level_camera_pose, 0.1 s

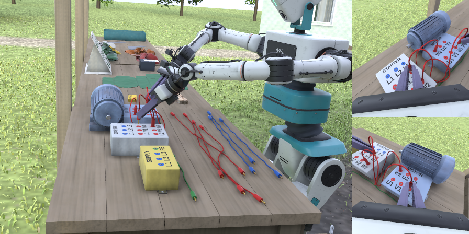R -83 426 1696, -58 72 -39, -56 0 83, 11. L -98 427 1439, -63 71 31, 44 0 90, 11. Base. Camera 1369, 2 29 96, 100 -7 0
R479607674442572461444500583011 L475607610437571531544500590011 B500500500

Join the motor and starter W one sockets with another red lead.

R479608674442571461444500583000 L476609610437571531544500590000
